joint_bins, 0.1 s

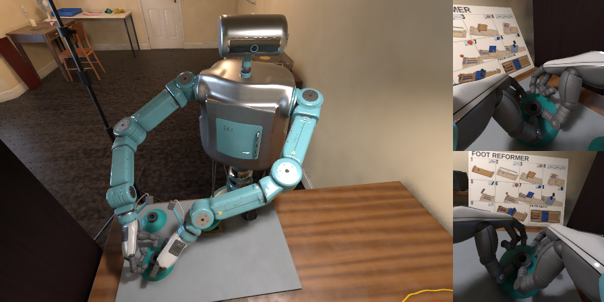R joints 69 38 -72 74 79 -34 36, 636 -142 866, -5 59 -81, 100 6 -1, 31, tips 16 15 108, 16 78 108, 6 44 74. L joints 77 -1 -88 55 41 -36 91, 634 -129 864, 3 -59 -81, -100 -6 0, 31, tips 15 -15 108, 16 -79 108, 6 -43 74. Torso joints 283. Base. Camera 820 150 1566, -71 -21 -67, -29 96 1

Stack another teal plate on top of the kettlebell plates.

127 126 128 125 131 127 125 83 128 128 128 128 128 128 128 128 128 127 126 128 124 130 129 125 82 128 128 128 128 128 128 128 128 128 128 128 128 128
